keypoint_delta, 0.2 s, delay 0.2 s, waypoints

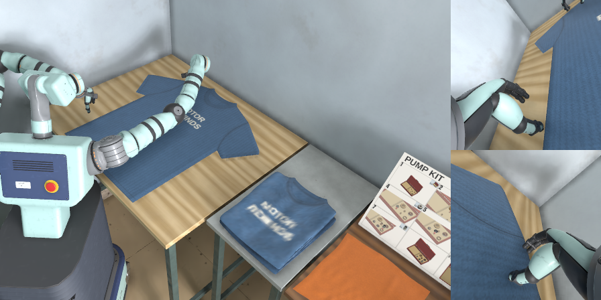R -106 1148 1641, 0 100 0, -29 0 96, 50, tips 13 8 105, 18 71 106, 4 70 105. L -517 1081 1364, 0 100 0, 0 0 -100, 50, tips 13 -8 105, 18 -71 106, 4 -70 105. Base. Camera 1174, 3 69 72, 100 -5 0

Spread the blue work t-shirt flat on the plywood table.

R499501500500500504502500496t500500500i500500500m500500500 L501501500500499496500499505t500500500i500500500m500501500 B500500500
